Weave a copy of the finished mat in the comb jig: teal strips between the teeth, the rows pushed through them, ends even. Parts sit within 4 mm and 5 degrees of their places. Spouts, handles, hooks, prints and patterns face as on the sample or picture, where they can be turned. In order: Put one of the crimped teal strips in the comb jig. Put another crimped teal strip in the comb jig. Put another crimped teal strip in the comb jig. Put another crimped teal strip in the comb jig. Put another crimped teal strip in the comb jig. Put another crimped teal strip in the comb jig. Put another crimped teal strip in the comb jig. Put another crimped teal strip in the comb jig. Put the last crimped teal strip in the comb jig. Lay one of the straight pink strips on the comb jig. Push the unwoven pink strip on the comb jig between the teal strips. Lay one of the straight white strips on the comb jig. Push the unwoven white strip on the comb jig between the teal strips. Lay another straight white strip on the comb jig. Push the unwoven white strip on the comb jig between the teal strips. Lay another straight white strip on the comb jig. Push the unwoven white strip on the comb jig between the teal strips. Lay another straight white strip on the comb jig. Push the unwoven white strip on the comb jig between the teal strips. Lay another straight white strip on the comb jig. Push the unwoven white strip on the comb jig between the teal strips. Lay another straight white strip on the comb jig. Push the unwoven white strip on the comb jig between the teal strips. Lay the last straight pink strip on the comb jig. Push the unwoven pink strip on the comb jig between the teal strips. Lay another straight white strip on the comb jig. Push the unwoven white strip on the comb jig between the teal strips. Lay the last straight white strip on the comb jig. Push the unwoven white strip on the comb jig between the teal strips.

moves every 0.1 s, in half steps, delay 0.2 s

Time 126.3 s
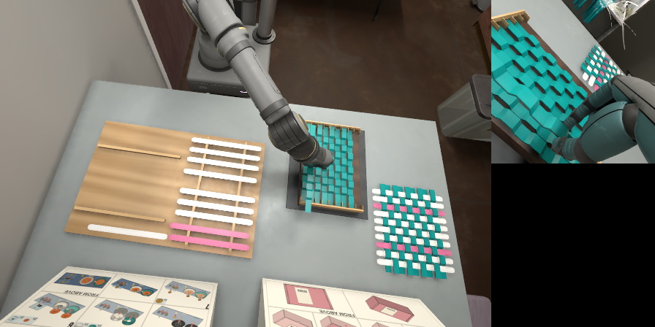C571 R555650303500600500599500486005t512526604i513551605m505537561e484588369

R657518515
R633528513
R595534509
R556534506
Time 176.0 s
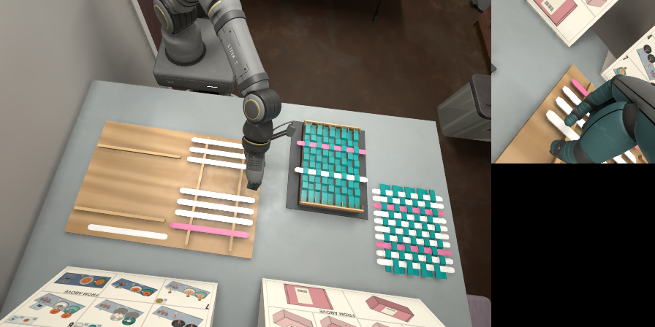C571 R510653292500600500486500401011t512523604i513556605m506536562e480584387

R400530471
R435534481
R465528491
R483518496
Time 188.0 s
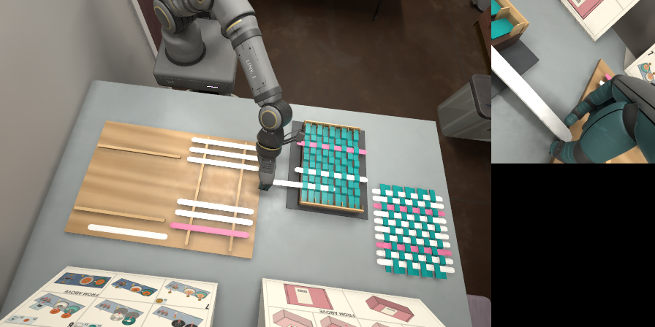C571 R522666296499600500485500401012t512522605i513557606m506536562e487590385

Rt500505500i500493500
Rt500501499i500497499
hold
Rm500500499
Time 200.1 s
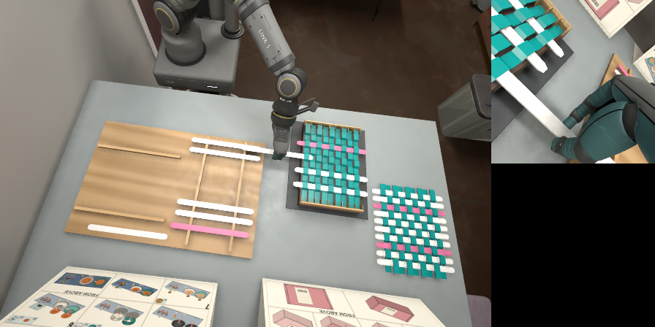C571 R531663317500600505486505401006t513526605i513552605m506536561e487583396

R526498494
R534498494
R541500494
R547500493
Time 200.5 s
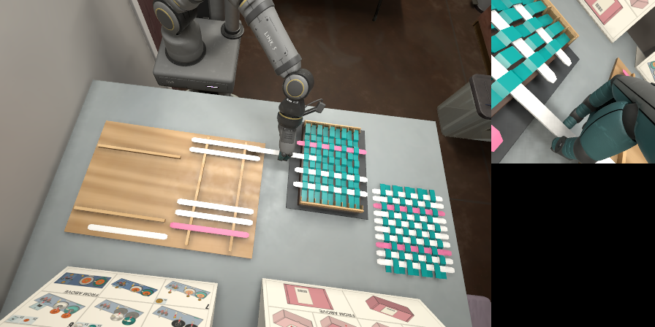C571 R536663316500600505486505401006t513526605i513552605m506536561e489585395

R549500492
R545500493
R537500493
R524500496
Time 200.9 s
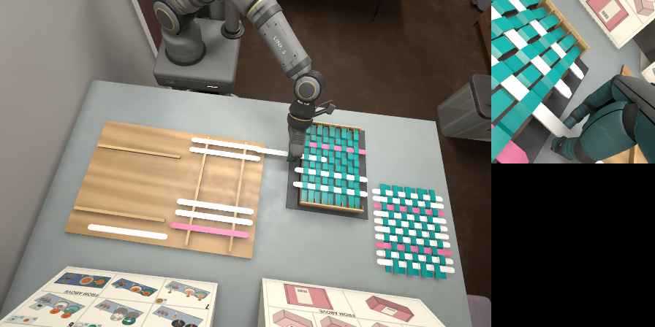C571 R542663316500600505486505401006t513526605i513552605m506536561e492589393

R513498497
R504498499
R500498500
hold
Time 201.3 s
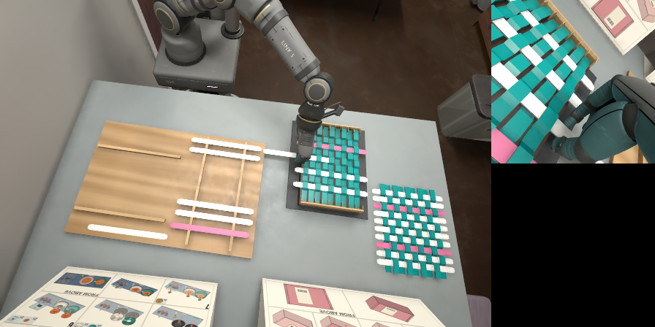C571 R548663315500600505486505401006t513526605i513552605m506536561e495593392

hold
Rt500501500i500499500
Rt500501500i500499500
Rt500499500i500501500
Rt500498500i500502500
Rt500497500i500503500
Rt500496500i500504500
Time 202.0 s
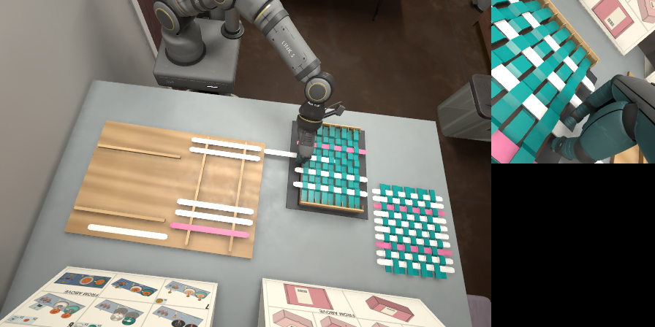C571 R548663315500600505486505401006t512526605i513552605m506536561e495593392

Ri500504500m500500501
hold
hold
hold
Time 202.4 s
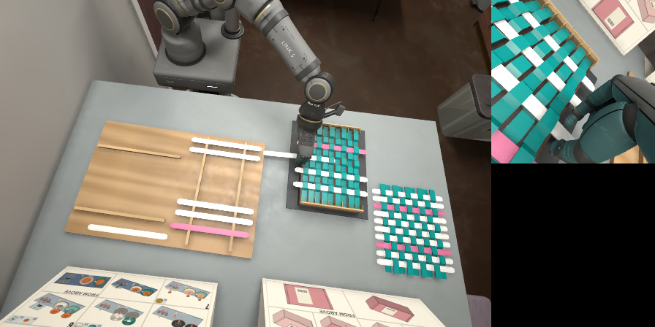C571 R548663315500600505486505401011t512523605i513555605m506536561e495593392

R496496501
R489492501
R472488503
R449490506498500500500
R423494511496500501500
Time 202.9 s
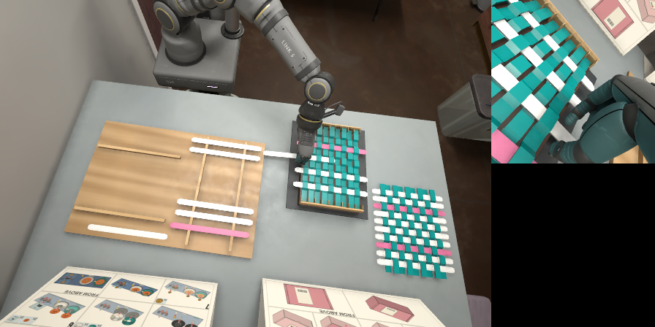C571 R548663315500600505486505401013t512521605i513557605m506536562e495593392

R397496517494498500500
R386498519
R390498520496498499500
R409500516496500499500
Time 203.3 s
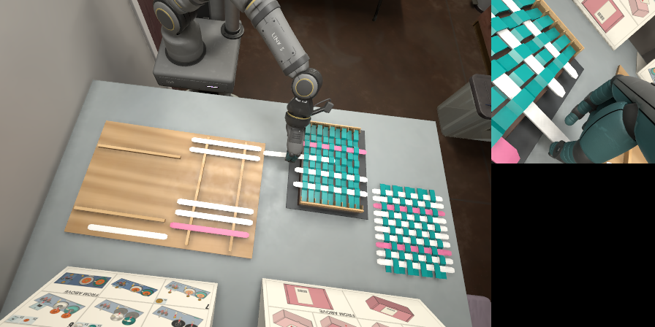C571 R538662316500600503486503401013t512521605i513557605m506536562e490586395

R433500512
R457500508
hold
hold
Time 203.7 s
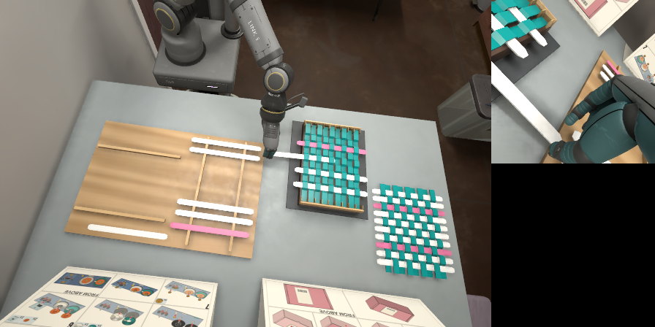C571 R524662318500600500487500401013t512521605i513557605m506536562e482578400

hold
hold
R505502497
R512508495500502500500
R518516494
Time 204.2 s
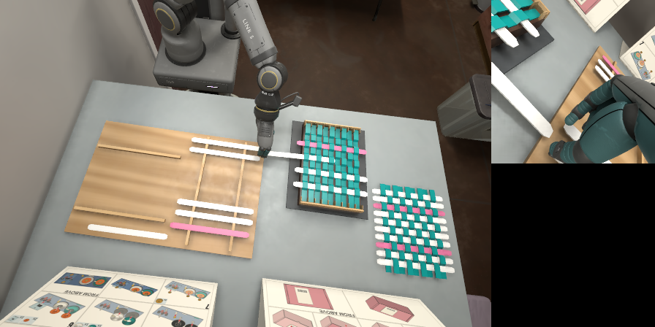C571 R521662319500600500487500401013t512521605i513557605m506536562e480577401

R518522494500504502500e530518495
R514524495
R507520496
hold
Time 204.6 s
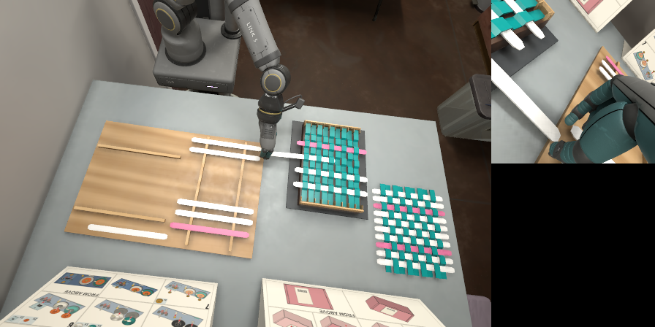C571 R523664318500600500486500401013t512521605i513557605m506536562e483579400

R500506500
hold
Rt501505500i500497500
Rt500507500i500495500
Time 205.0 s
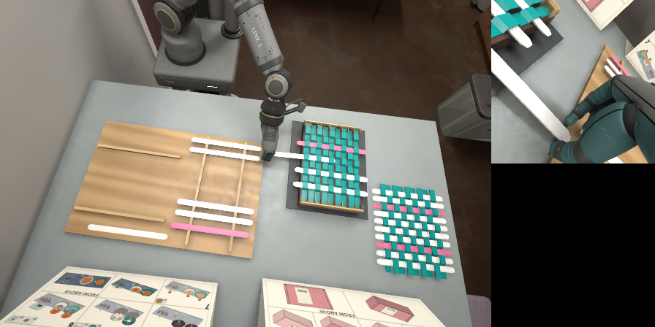C571 R524666318499600500485500401013t512521605i513557605m506536562e486581400

Ri500495500
Rt500506500i500495500
Rt500506500i500494500
Rt500502499i500498499
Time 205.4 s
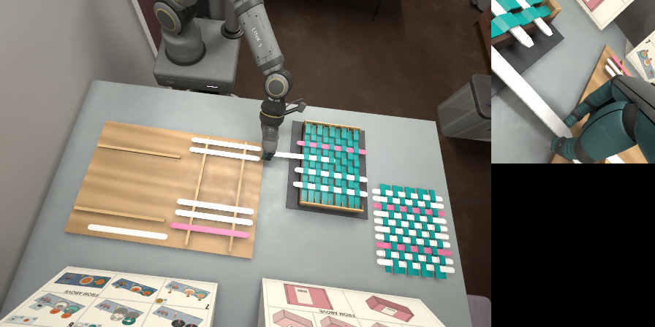C571 R524666318499600500485500401007t513526605i513554606m506536562e486581400

Rm499500499
R496492499
R496486499
R496480501
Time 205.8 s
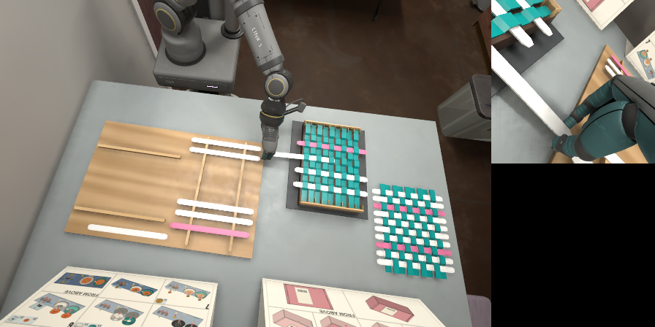C571 R524666318499600500485500401005t512527605i513552606m506536562e486581400

R498480501
hold
hold
R498496500
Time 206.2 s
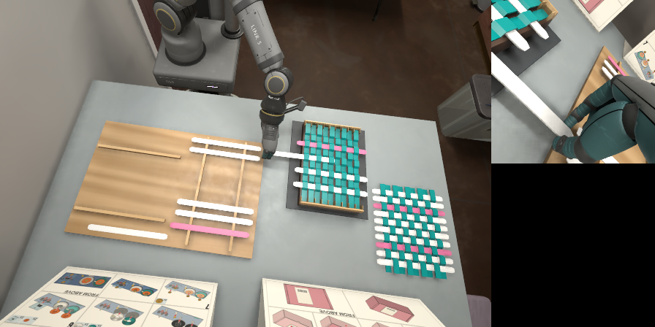C571 R524665318499600500485500401005t512527605i513552605m505537561e485580400

hold
hold
R506498500500500498500
R519498499
R534498496
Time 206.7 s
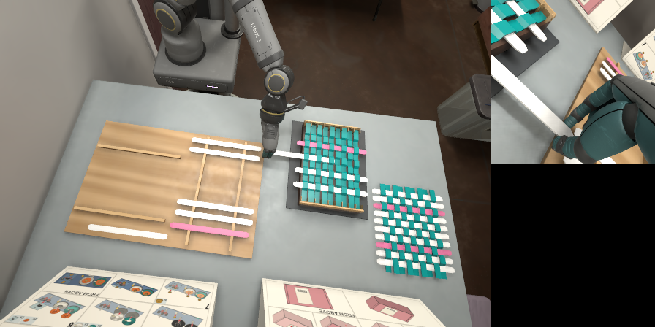C571 R524663318499600500485500401005t512527605i513552605m505537561e484580400

R547498493
R556498491
R562500491
R564500491
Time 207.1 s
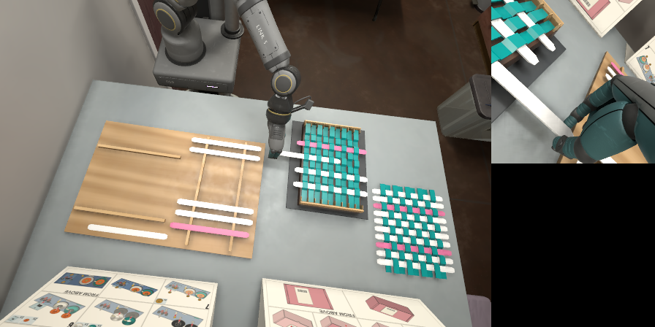C571 R529663318500600500485500401005t512527605i513552605m505537561e486581399

R564500491499500498500
R562498491
R560500490
R549498492
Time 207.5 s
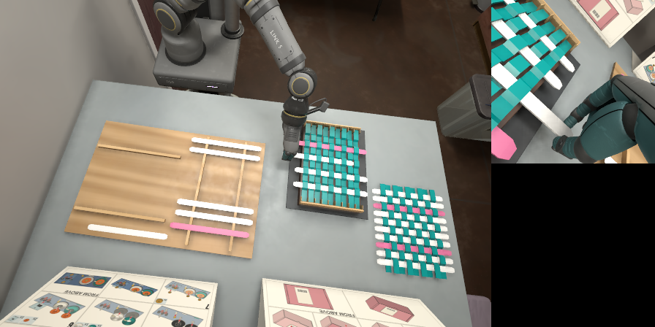C571 R539663316500600500484500401005t512527604i513552605m505537561e491586397

R534500494
R519498497
hold
hold
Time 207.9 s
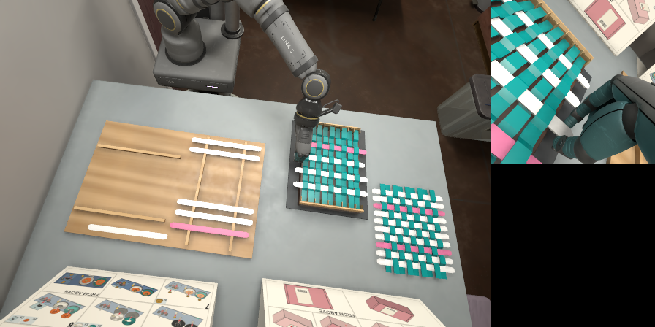C571 R547663315500600500484500401005t512527604i513552605m505537561e495591395

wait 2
Rt500501500i500499500
Rt499500500i500499500
Rt500499500i500501500
Rt500498500i500502500
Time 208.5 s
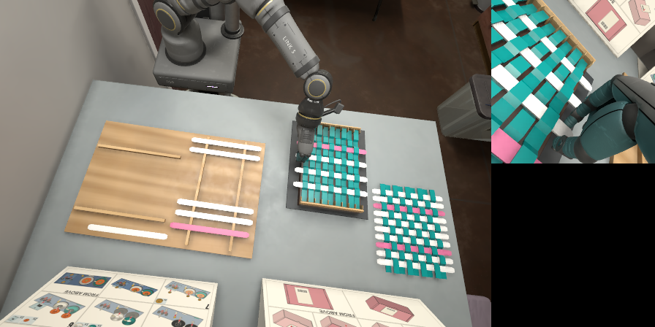C571 R548663315501600500484500401005t512527605i513552605m505537561e496592395

Rt500497500i500503500
Ri500503500
Rt501497500i500502500
Rm500500501
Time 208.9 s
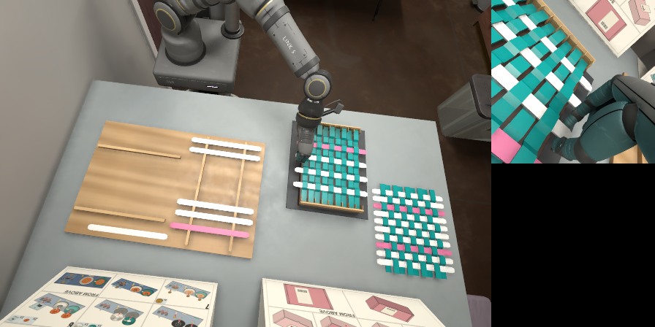C571 R548663315501600500484500401007t512526605i513553605m505536561e496592395

R498492500
R498480500
R488466499
R467452500
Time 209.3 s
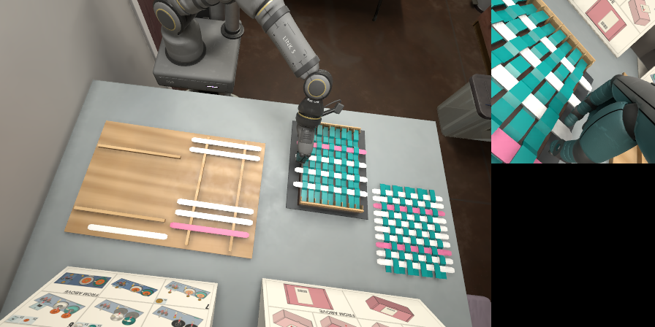C571 R548663315501600500485500401011t513522605i513556605m505536562e496592395

R432450501
R390454503500498500500
R356468505
R333480507
